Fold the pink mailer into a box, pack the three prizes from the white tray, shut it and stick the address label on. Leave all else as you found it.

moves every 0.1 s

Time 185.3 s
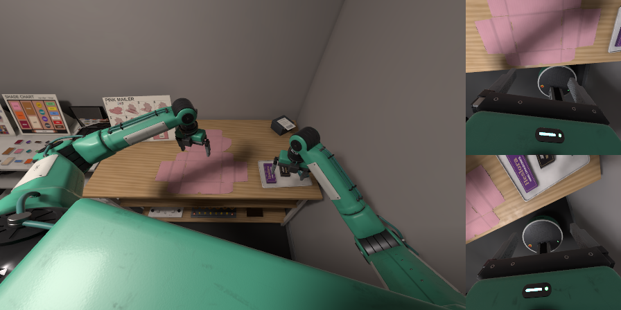C551 R559648341500600500596500473110e606629269 L459639366500600500597500474110e379593320

R501499499 L501499499
B500504503
B502514511
B503528521
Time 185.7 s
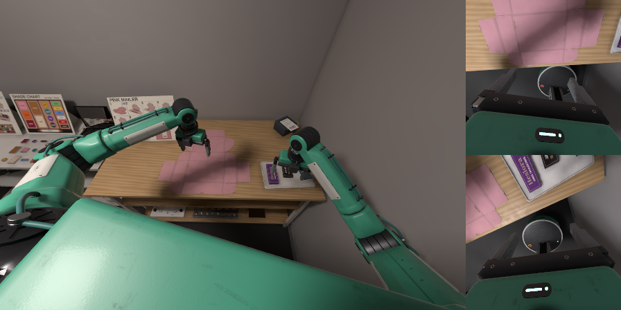C551 R559648342500600500596501473110e606629269 L458638366499600500597501474110e379593321

B504541531
R492499501 L492502501 B504551538
B505556542
B505558544
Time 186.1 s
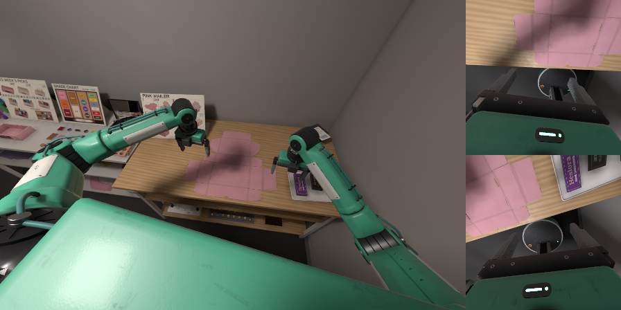C551 R559648341500600500596500473110e611629266 L459639365500600500597500474110e384593320

B505556542
B504551538
B503541531
B503529523
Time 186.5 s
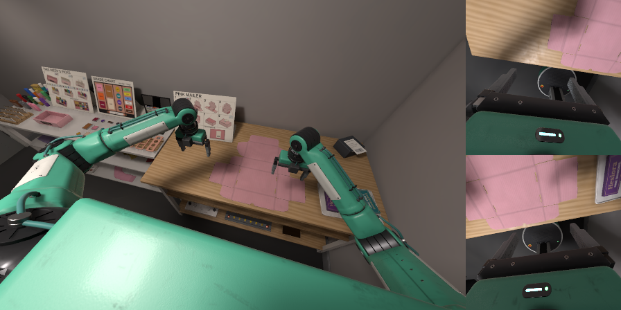C551 R560648341501600500596499473110e610629267 L460639365500600500597500474110e383593319

B502515512
hold
hold
hold
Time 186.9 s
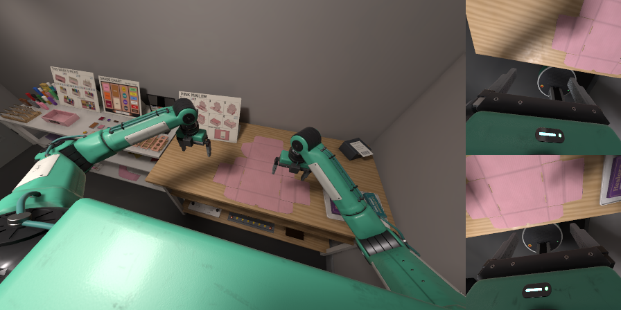C551 R560649341500600500596500473110e606629269 L460638366499600500596501474110e379594320

hold
hold
hold
hold
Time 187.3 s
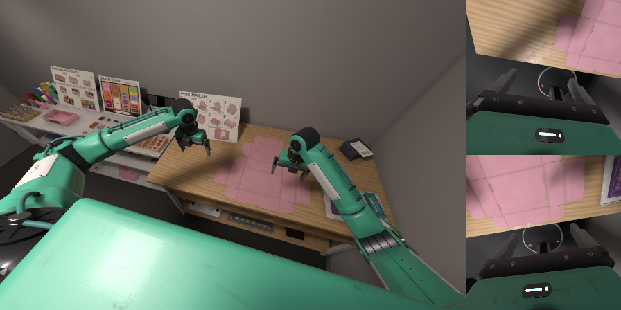C551 R560648341500600500596500473110e607629269 L459639366500600500597500474110e380593320

hold
R502496504500485500500e517481512 L523498490500500499500
R500493510500471500497e531462522 L542498482499500498500
R502492514500466500500e533454525 L550498480499500498500
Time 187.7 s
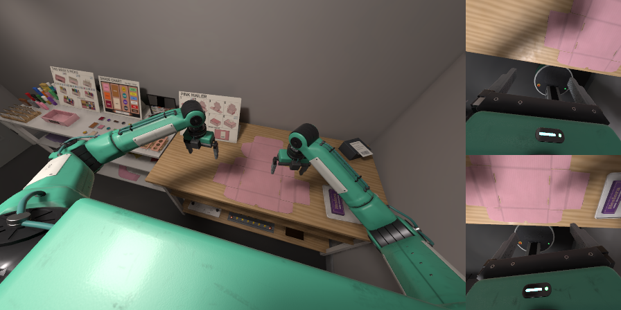C551 R559647345501600500600499501107e613622274 L471638361502600499597498474110e385596323

R502492513500466501495e527455523 L550497480500500497500
R502491512500466501500e516465518 L549497479500501497500
R501490512500466501500e506477514 L548497478499501497500
R500491511500466501500 L549497478499500497500
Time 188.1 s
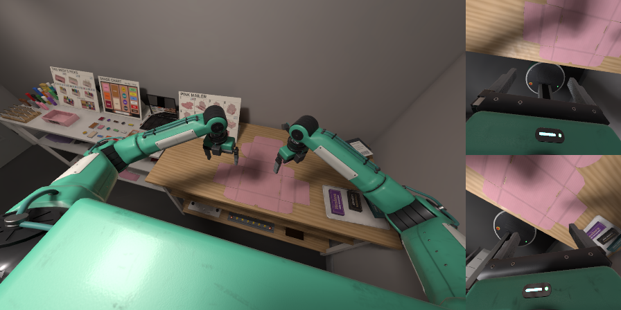C551 R560643351500600500586500551105e621606282 L492638352506600498596494473110e400603329

R500491512501466500497 L546497481499500497500
R501492513501466500500 L528498488
R501492513500466500500 L509499495
R499492511500468500500
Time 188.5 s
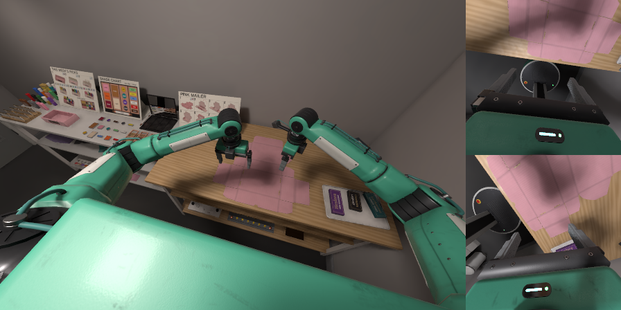C551 R560640356500600500550500587102e620600286 L502637348508600497596492473110e410606332

R498492510500471500500
R500495506500481500500
R501497503501491500497
R501498500501497500497
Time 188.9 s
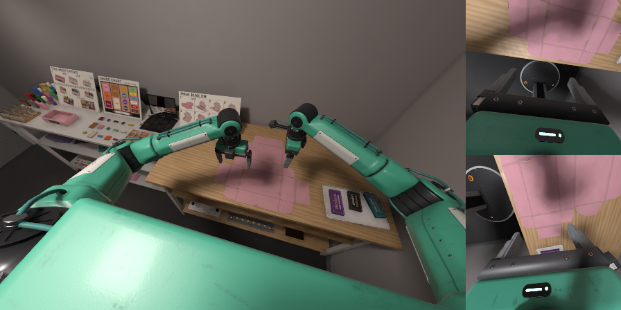C551 R560639359500600500527500596099e620596289 L502637348508600497596492473110e410606332

hold
hold
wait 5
R500498498 L500499498
hold
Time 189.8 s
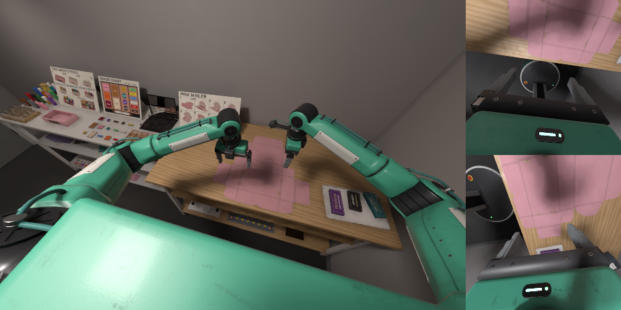C551 R560639359500600500527500596099e620596289 L502637348508600497596492473110e410606332

L499499498
hold
R499499499
hold
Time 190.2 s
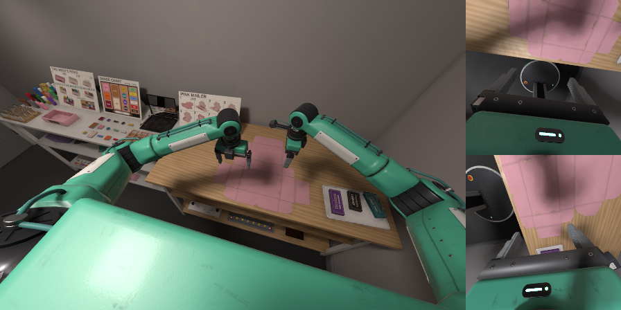C551 R560638359500600500527500596099e620596289 L502637348508600497596492473110e410606332

R500502499 L500502499
R500507499e499506501 L500507499e501507501
R500513498e500513502 L500512498e501514502
R500517499e499519502 L500517499e501519501
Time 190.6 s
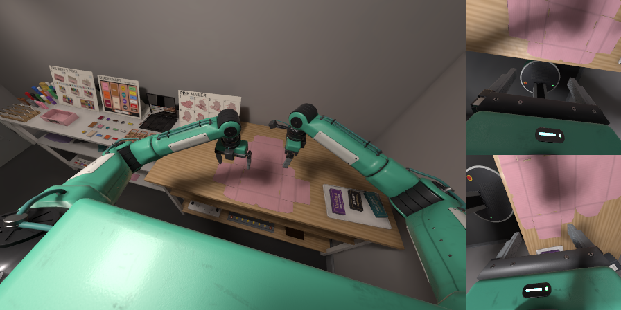C551 R560639359500600501527499596099e621596289 L502637348508600497596492473110e410606332

R500521499e498521501 L500521500e501521500
R500525499e498523500 L500525499e501522499
R500525498e498523500 L500524498e501522499
R500519498e499520501 L500519499e501520500
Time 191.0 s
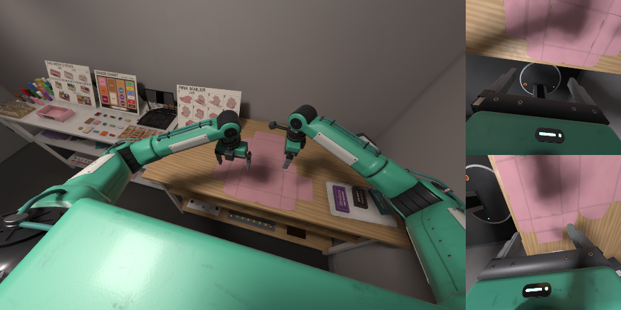C551 R560640359500600500527500596099e620597289 L502639348508600497596492473110e410607331

R500517499e499519502 L500518499e501520501
R500520499e499521501 L500520499e501521500
R500521499e498521501 L500520499e501521500
R500518499e499519501 L500518499e501519501
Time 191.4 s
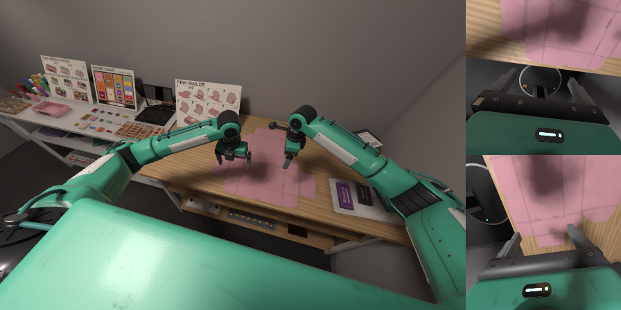C551 R560640359500600500527500596099e620597289 L502639348508600497596492473110e410607331

R500518499e499520501 L500518499e501520501
R500520499e499521501 L500520499e501521500
R500520499e499520501 L500520499e501520500
R500518499e499520501 L500518499e501520501
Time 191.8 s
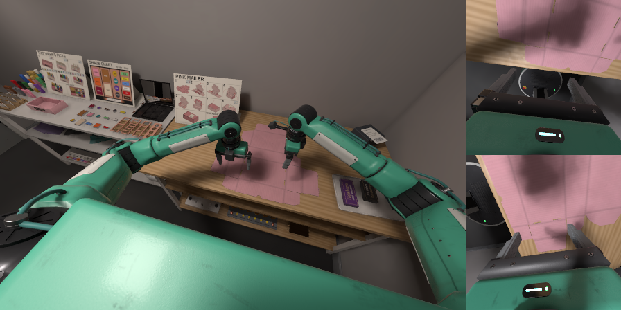C551 R560640359500600501527500596099e620597289 L502639348508600497596492473110e410607331

R500519499e499521501 L500519499e501521501
R500520499e499522501 L500521498e501522500
R500520499e499521501 L500520499e501521500
R500520498e499520501 L500519499e501520500
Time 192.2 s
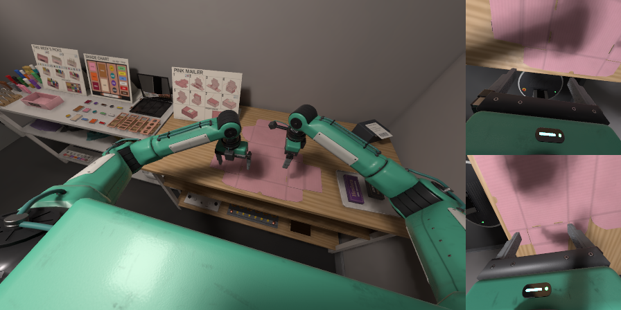C551 R560640359500600500527500596099e620597289 L502639348508600497596492473110e410607331

R500518498e499520501 L500518499e501519500
R500517499e499519501 L500518499e501519501
R500515499e499518502 L500515499e501519502
R500511499e499515502 L500511499e501516502
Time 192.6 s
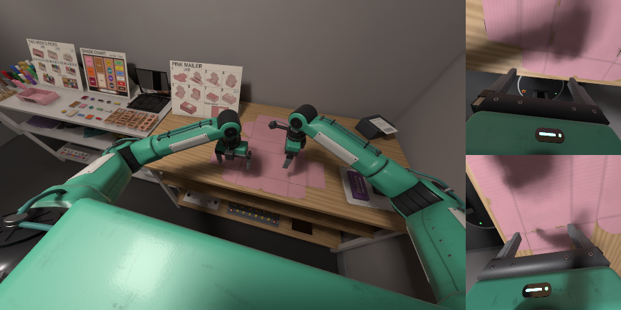C551 R560639359500600500527500596099e620596289 L502638348508600497596492473110e410607332

R500505499e499508502 L500505499e501508501
hold
hold
hold
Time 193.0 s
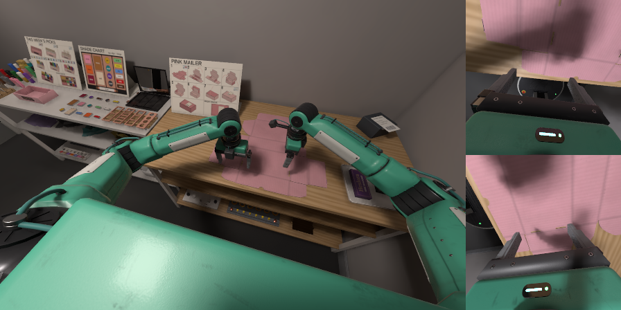C551 R560638359500600501527499596099e621596289 L502637348508600497596492473110e410606332

hold
R500502500 L499501500500500500483
R499513501 L494509501
R498525502 L490518503501500500479
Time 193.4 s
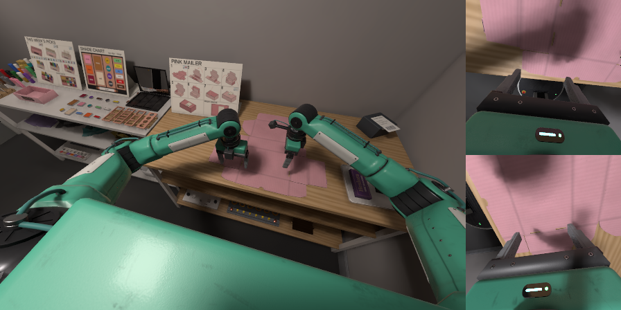C551 R560641360500600501527500596099e620597289 L501639349508600497596492473093e409607331

R498530502499499500500 L488523504
R498529502 L487523505500500500483
R499522502 L487522504
R499515500 L489521503
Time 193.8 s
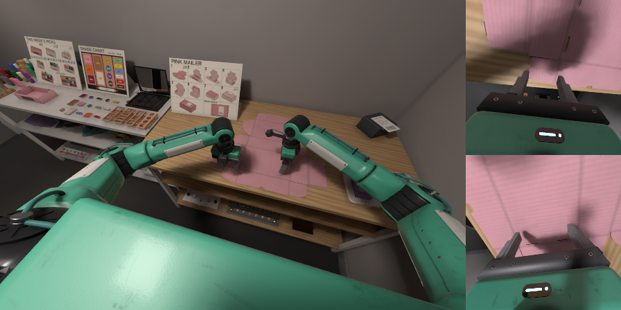C551 R559653361500600499526501596099e617602288 L496649351508600498596492473060e403609327

R500510499 L493517502
R500509499 L498512500
R501509499 L500508499
R500509499 L501507499
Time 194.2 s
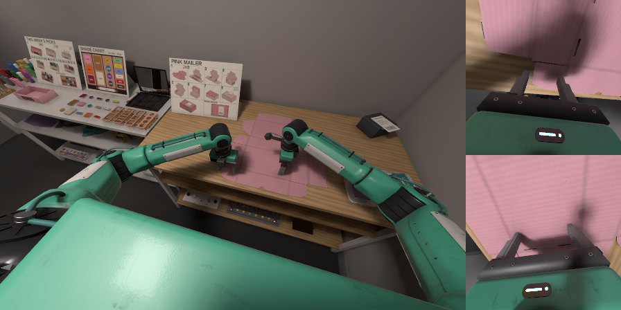C551 R559657361500600500526500596099e617603288 L494655352508600498596492473060e402610325

R500511498 L501507500
R500514498 L501506500
L500504500
R501515498 L500503500
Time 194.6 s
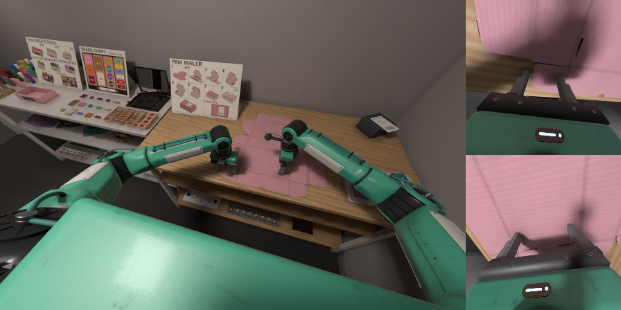C551 R559658362500600500526500596099e617604289 L494658353508600498596492473060e402611326

L500503500500500499500
hold
hold
L503503499
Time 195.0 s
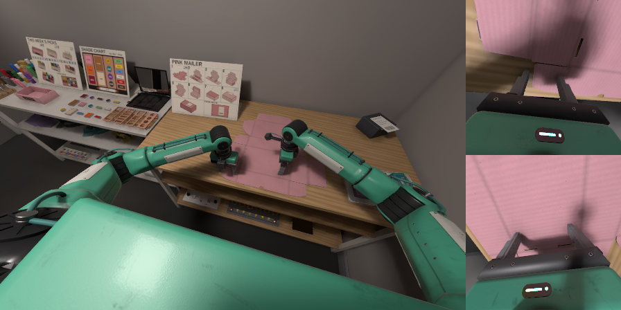C551 R559657362500600500526500596099e617604289 L494658353508600498596492473059e402611326

L506502498
L509501497
L511501497
L508499498
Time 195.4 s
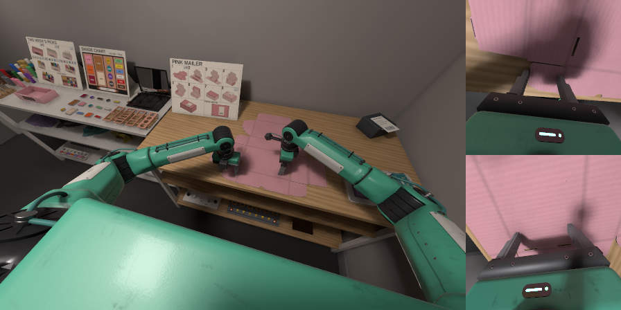C551 R559657362500600500526500596099e617604289 L497658352507600498596492473061e405612327

L505496498
L506490498499500495500
L507483498497500491500
L509478497496500487500
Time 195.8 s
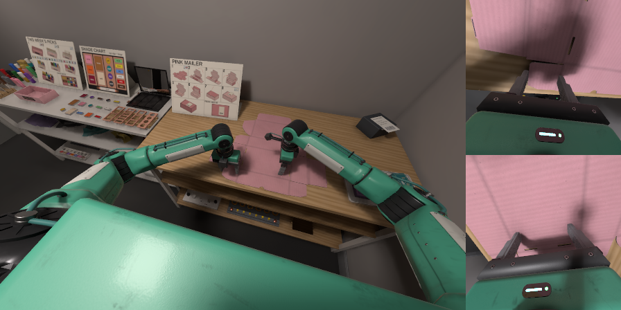C551 R560657362500600500526500597099e617603289 L497654352513599497596487474061e403611326

L512476497496500484500
L517474495496501483500
L522475494495501483500
L529479491496500487500
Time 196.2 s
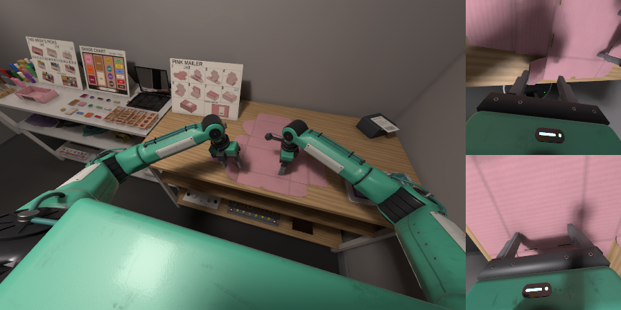C551 R560657362500600500526500597099e617603289 L502642351534594491590465475061e400611324

L535485490498500492500
L541496488e527508509
L541507488499501497500
L536520490
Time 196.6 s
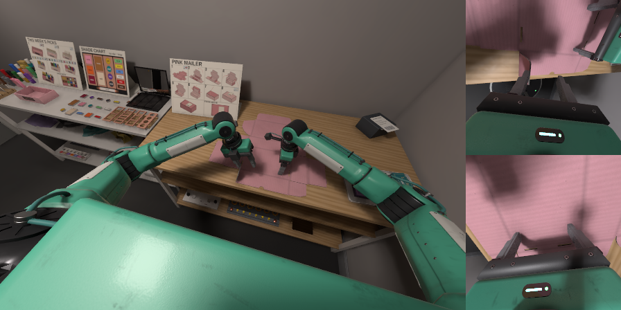C551 R559657363500600500526500597099e616604290 L517637347540591490588459475058e410613329

L527529492
L518525495
L509521498
L504517499
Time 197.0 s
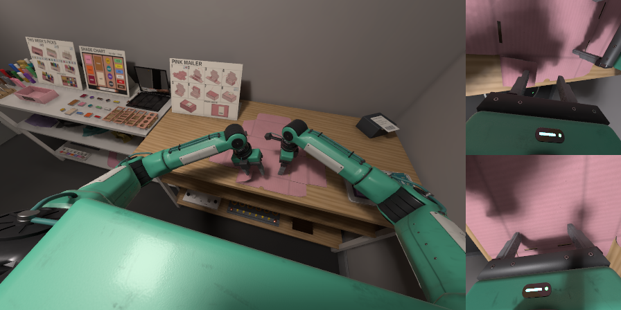C551 R559657362500600500526500597099e617603289 L525649344541591489587458475060e416619326

L501511500
L501506500
hold
L498491501501500503500
